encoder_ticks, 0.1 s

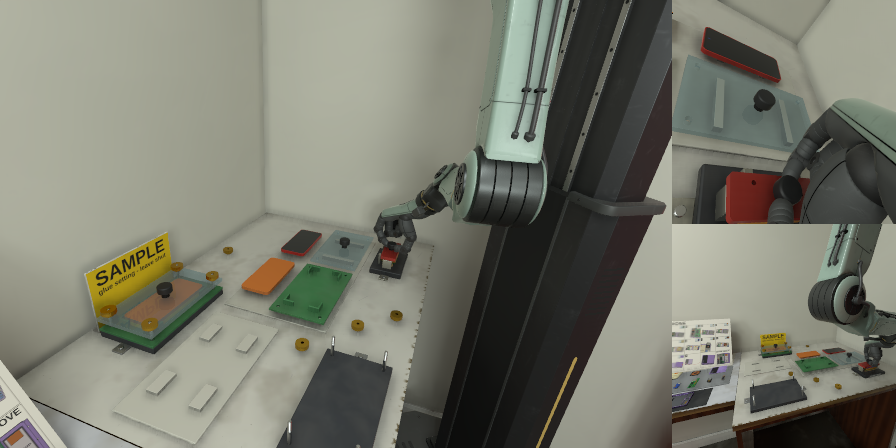R joints 113 -23 105 35 -59 -63, 78 -299 50, 2 -4 -100, 46 -88 4, 9, tips 22 36 129, 24 74 130, 8 54 76, -13 52 67. Torso joints 835. Base. Camera 456 515 496, -23 -89 -40, -97 23 6
3331,1784,3240,2443,1379,1333,9,22,36,129,24,74,130,8,54,76,-13,52,67,835,0,0,2048

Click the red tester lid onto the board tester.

3330,1786,3231,2445,1384,1329,0,23,43,125,26,63,126,8,53,76,-13,52,67,835,0,0,2048
